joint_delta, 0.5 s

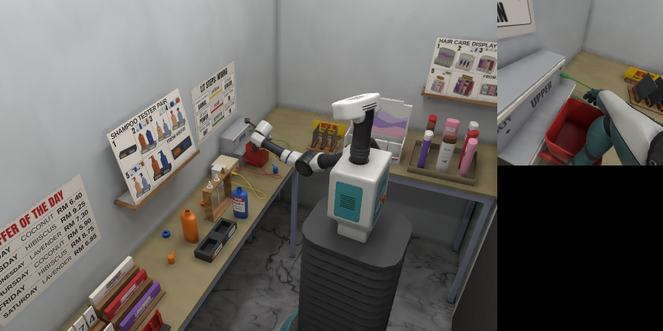R joints 53 12 48 -25 -72 87, 679 -448 113, 41 4 -91, 9 -100 -1, 96, tips 15 -25 116, 21 118 116, 4 118 118, -12 118 114, -28 115 94. Torso joints 366. Base. Camera -293 1160 1264, 45 -69 -57, -85 -52 -4

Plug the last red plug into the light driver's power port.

R529503539508441465500t500500500i500500500m500501500r500500500l500500500 B500500500
